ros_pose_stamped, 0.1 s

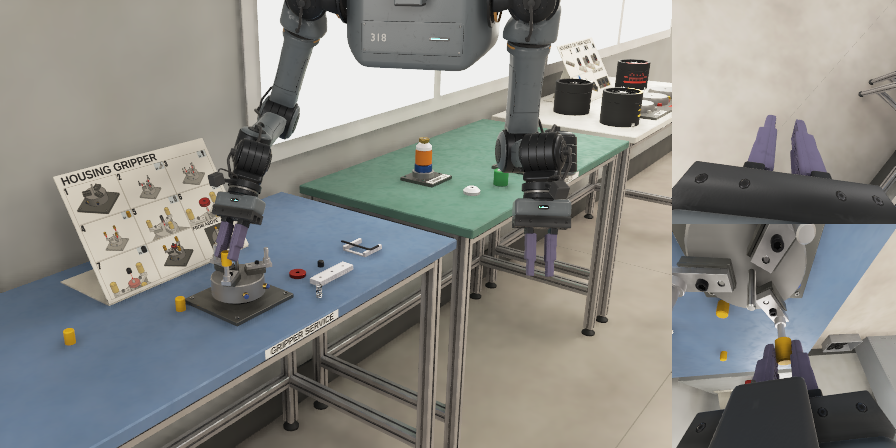R 439 -285 138, 56 -5 -83, 8 100 0, 20. L 427 331 189, 42 9 -90, 22 -98 0, 22. Base. Camera 1638 402 727, -87 -33 -36, -35 94 -1
right_pose: {position: {x: 0.4388, y: -0.2848, z: 0.1382}, orientation: {x: 0.038, y: 0.955, z: -0.012, w: 0.294}}
right_gripper: {position: 0.0197}
left_pose: {position: {x: 0.4271, y: 0.3309, z: 0.1885}, orientation: {x: -0.970, y: -0.106, z: -0.219, w: 0.025}}
left_gripper: {position: 0.0215}
base: {forward: 0.0000, left: 0.0000, turn_left: 0.000}

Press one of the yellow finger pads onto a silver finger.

right_pose: {position: {x: 0.4388, y: -0.2848, z: 0.1321}, orientation: {x: 0.038, y: 0.955, z: -0.012, w: 0.294}}
right_gripper: {position: 0.0002}
left_pose: {position: {x: 0.4270, y: 0.3309, z: 0.1885}, orientation: {x: -0.970, y: -0.107, z: -0.218, w: 0.025}}
base: {forward: 0.0001, left: 0.0000, turn_left: 0.000}
